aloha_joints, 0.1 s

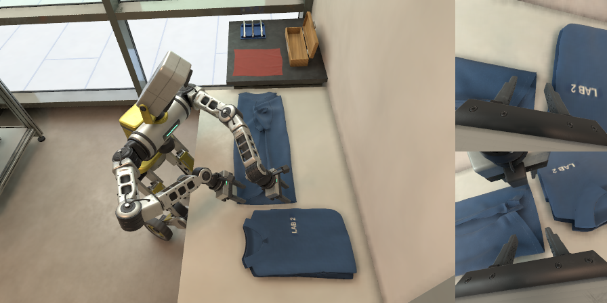R joints 107 44 -106 120 -120 51 63, 498 -69 855, 62 37 -69, 48 -88 -4, 57. L joints 103 -12 -114 37 -98 78 79, 654 17 855, 51 32 -79, 48 -87 -4, 56. Torso joints 227. Base. Camera 836 -628 1959, -36 51 -78, 86 51 -6
[1.798, -0.217, -1.995, 0.639, -1.708, 1.363, 1.376, 0.51, 1.869, 0.764, -1.843, 2.089, -2.093, 0.884, 1.096, 0.51, 0.227, 0.000, 0.000, 0.000]

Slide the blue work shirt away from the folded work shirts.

[1.790, -0.209, -2.001, 0.659, -1.714, 1.354, 1.393, 0.51, 1.852, 0.765, -1.847, 2.089, -2.114, 0.875, 1.099, 0.51, 0.227, 0.000, 0.000, 0.000]
